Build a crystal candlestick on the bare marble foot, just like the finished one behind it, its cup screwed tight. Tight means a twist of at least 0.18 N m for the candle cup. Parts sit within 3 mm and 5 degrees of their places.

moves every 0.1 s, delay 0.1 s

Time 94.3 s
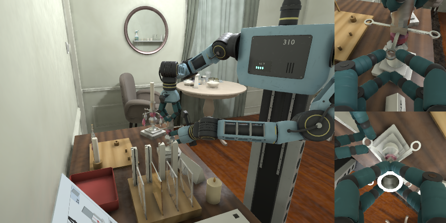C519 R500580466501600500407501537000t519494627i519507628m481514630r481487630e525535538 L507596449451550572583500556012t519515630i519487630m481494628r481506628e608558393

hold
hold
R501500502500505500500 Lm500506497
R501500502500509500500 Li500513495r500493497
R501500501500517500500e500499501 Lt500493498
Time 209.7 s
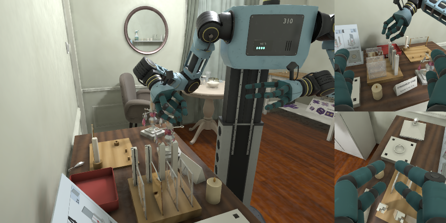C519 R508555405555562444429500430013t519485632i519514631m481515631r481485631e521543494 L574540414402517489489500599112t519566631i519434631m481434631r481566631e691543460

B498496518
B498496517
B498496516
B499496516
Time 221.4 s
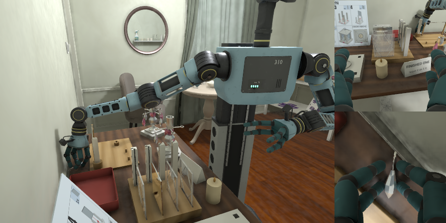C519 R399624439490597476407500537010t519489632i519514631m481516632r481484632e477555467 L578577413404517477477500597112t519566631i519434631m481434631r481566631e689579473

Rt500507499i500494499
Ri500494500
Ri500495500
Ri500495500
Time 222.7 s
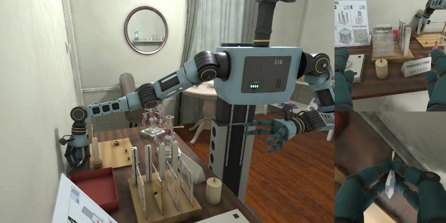C519 R398623439490597476407500537000t519496631i519508631m481516631r481485631e477555468 L578577413404518477477500597112t519566631i519434631m481434631r481566631e689579473

R501490500t500502499i500496498
hold
hold
R501498501
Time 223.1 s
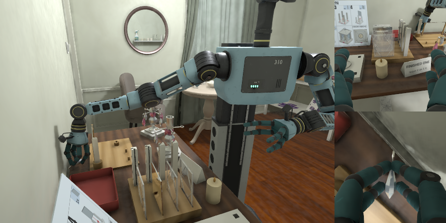C519 R398621439490597476407500537000t519495631i519508631m481516631r481485631e477554469 L578577413404518477477500597112t519566631i519434631m481434631r481566631e689579473

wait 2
Ri500497498
R501498500t500502499 L501499501
R501494500e499494501 L501495501e500495500
R501488500e499487501 L501488501e500489500
R501480500e500479501 L501481500e499481500
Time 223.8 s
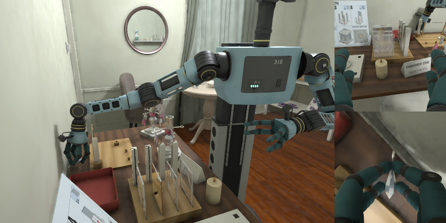C519 R398619439490597476407500537000t519495630i519509630m481516631r481485631e477553470 L578575413404517477477500597112t519566631i519434631m481434631r481566631e689578473

R501474501i500496499e500475501 L501474500e499476500
R501468501e500472502 L501469500e499474499
R502467501e500472502 L501468501e499473499
R501467500e500472502 L501468501e499473499
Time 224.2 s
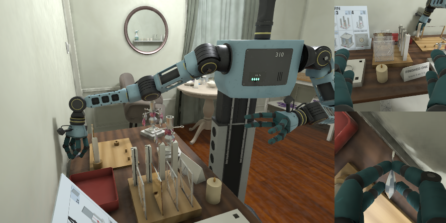C519 R398611439490597476407500537000t519495630i519509631m481516631r481485631e477547470 L578567413404517477477500597112t519566631i519434631m481434631r481566631e689572473

R501471500e500473500 L501471500e499473499
R501472500e500473499 L501472500e499473499
R501472500e500473499 L501472500e499473500
R501472500e500473499 L501473500e500473500
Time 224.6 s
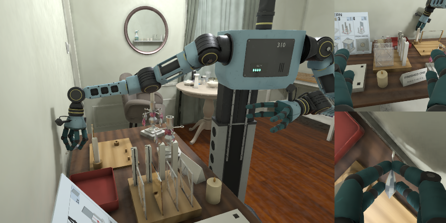C519 R398601439490597476407500537000t519495630i519508631m481516631r481485631e477536471 L578557413404518477477500597112t519566631i519434631m481434631r481566631e689561473

R501473501e500473499 L501474501e500473500
R501473501e500473499 L501474501e500473500
R501472501e500473500 L501473501e499473500
R501473500e500473499 L501474500e499473500
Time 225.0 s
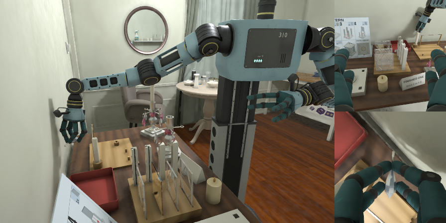C519 R398593439490597476407500537000t519495630i519508631m481516631r481485631e477529471 L578549413404517477477500597112t519566631i519434631m481434631r481566631e689555473

R502471500e500473500 L501473500e499473500
R502472500e500472499 L502473500e499473500
R501472500e500472500 L502473500e499473500
R501473500e499473499 L502474501e500473500
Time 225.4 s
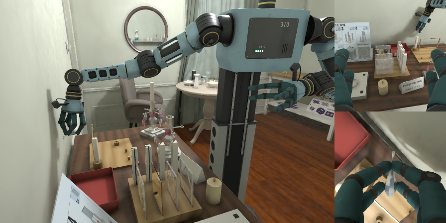C519 R399584439490597476407500537000t519495630i519508631m481516631r481485631e477520471 L578540413404518477477500597112t519566631i519434631m481434631r481566631e689546473

R501472501e500473499 L501473501e499474500
R501473501e500473499 L501474501e499473500
R501476501e500473497 L501477500e499473501
R501482500e499477496 L501483500e500476501
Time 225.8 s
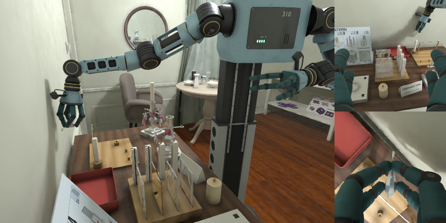C519 R398575439490597476407500537000t519495630i519508631m481516631r481485631e477512471 L578532413404517477477500597112t519566631i519434631m481434631r481566631e689537473

R501489500e500485497 L501489500e500484501
L501495501
hold
hold
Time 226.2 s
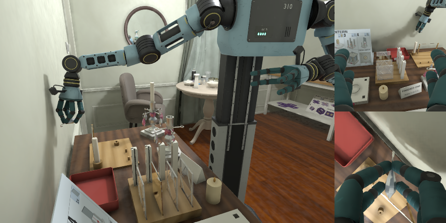C519 R398572439490597476407500537000t519495630i519508631m481516631r481485631e477506470 L578528413404518477477500597112t519566631i519434631m481434631r481566631e689531473

hold
R509492503
R517485506
R525480507499499501500
R530479505498498501500i500497498
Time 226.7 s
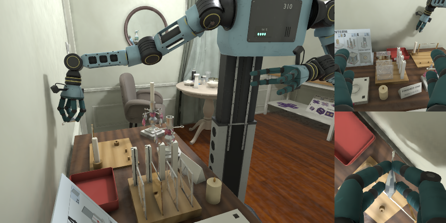C519 R402569440490597476407500537000t519495630i519508631m481516631r481485631e480508476 L578528413404518477477500597112t519566631i519434631m481434631r481566631e689531473

R538481499495494501500t500501499
R545484491493490501500
R552487484490486502500i500497499
R557489479488484502500
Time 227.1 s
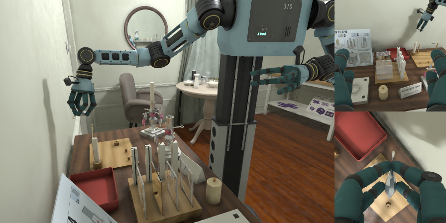C519 R413564439490595471405499531000t519495630i519508630m481516631r481485631e487512485 L578528413404517477477500597112t519566631i519434631m481434631r481566631e689531473

R560490476486482501500i500497499
R561491475485481500500
R560491474485481499500
R560491474485481499500
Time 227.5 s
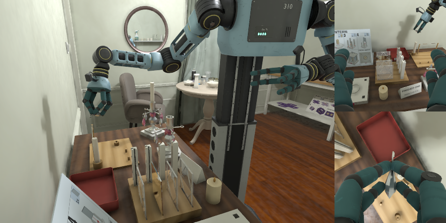C519 R432561431495590456401500512000t519495630i519508630m481516631r481485631e500518493 L578528413404517477477500597112t519566631i519434631m481434631r481566631e689531473

R560491474485481499500t500502500
R560492474486481498500
R560492474486481498500t500502499i500496499
R560491473485481497500
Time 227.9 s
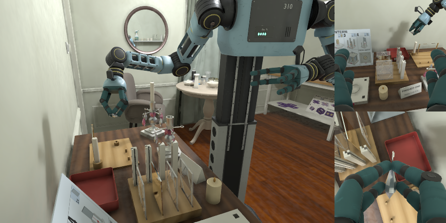C519 R451558423506582443400501492000t519495631i519508630m481516631r481485631e511523496 L578528413404517477477500597112t519566631i519434631m481434631r481566631e689531473

R560491473485481497500t500502499
R560491473485481496500
R560492474486481496500
R559492474486481495500
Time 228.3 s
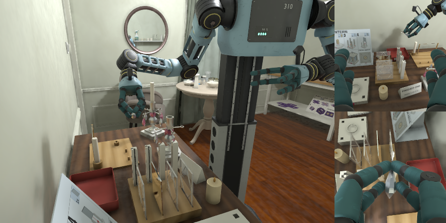C519 R471555414521572434404501472000t519495630i519508631m481516631r481485631e519526496 L578528413404517477477500597112t519566631i519434631m481434631r481566631e689531473

R559492474486481494500
R559491473486480494500
R559491473486481494500
R557492474487481494500
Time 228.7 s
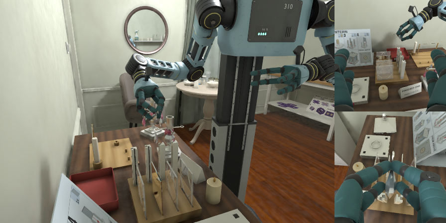C519 R490553406539560430412501452000t519495630i519508631m481516631r481485631e526529495 L578528413404517477477500597112t519566631i519434631m481434631r481566631e689531473

R551493477489484494500
R541494482491486494500
R527496489
hold
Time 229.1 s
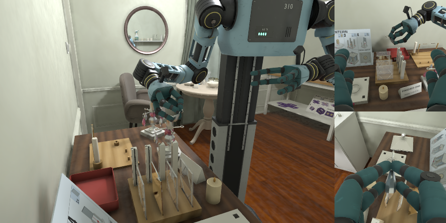C519 R507550399555548432423500437000t519495630i519508631m481516631r481485631e529531491 L578528413404517477477500597112t519566631i519434631m481434631r481566631e689531473

R505498498
hold
hold
hold
B500501496
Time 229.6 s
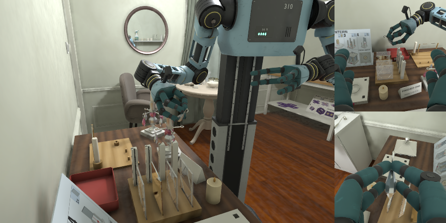C519 R509550398557547432423500436000t519495630i519508631m481516631r481485631e529531491 L578528413404517477477500597112t519566631i519434631m481434631r481566631e689531473

B502504485
B504509469
B506513452
B507517440
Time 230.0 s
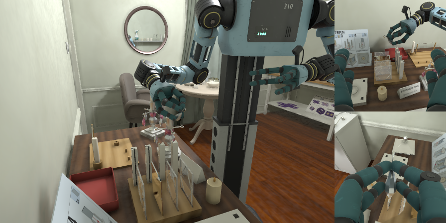C519 R506550402554547430421500439000t519495630i519508631m481516631r481485631e532531493 L576528413403518481481500598112t519566631i519434631m481434631r481566631e690531468

B508519431
R501500500 B509520427
B509520427
B508519433
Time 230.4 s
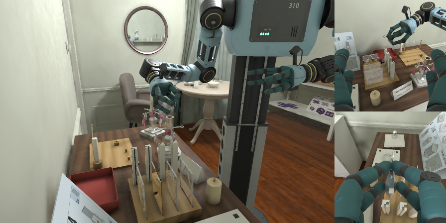C519 R501550419538547420410500457000t519495630i519508631m481516631r481485631e546531504 L571528415402517502502500600112t519566631i519434631m481434631r481566631e694531442

B507516443
B506512456
B504508471
B501504486
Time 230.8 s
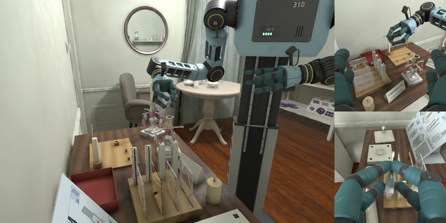C519 R499550430526547416404500470000t519495630i519508631m481516631r481485631e553531508 L568528417403517516516500599112t519566631i519434631m481434631r481566631e694531429

B501502489
B502504479
B504507463
B505511448
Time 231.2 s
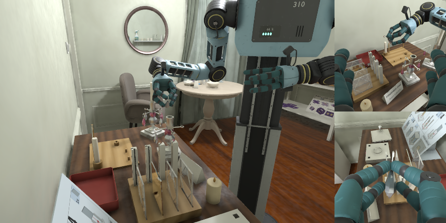C519 R497550435522547414403500475000t519495630i519508631m481516631r481485631e556532509 L566528418404518521521500598112t519566631i519434631m481434631r481566631e693531424

B507513437
B508514429
B508515425
B508515423
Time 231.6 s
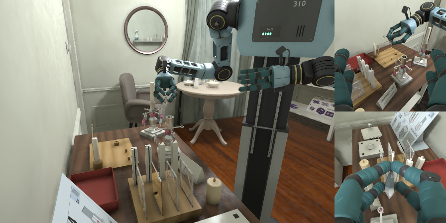C519 R496550450507547412400500492000t519495630i519508631m481516631r481485631e567531513 L561528422409517537537500593112t519566631i519434631m481434631r481566631e687531406

B508515425
B508513431
B506512441
B505510452
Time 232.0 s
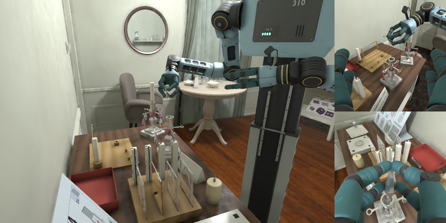C519 R498550469488547413401500513000t519495630i519508631m481516631r481485631e581531516 L556528428419517555556500583112t519566631i519434631m481434631r481566631e675531386

B503507466
B502503482
hold
hold
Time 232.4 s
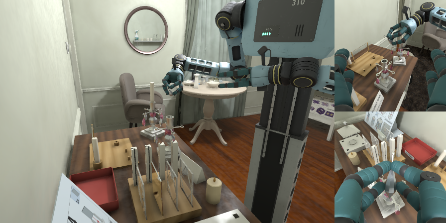C519 R501550478479547414403500524000t519495630i519508631m481516631r481485631e588531517 L554528431425517564565500576112t519566631i519434631m481434631r481566631e668531378

hold
hold
Ri500497499
hold
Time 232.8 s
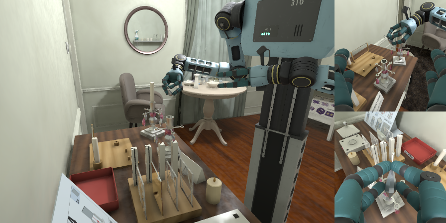C519 R500550479479547414403500524000t519495630i519508631m481516631r481485631e587531517 L553528431425518564565500576112t519566631i519434631m481434631r481566631e668531378

hold
hold
hold
Re502495510
Re503490519
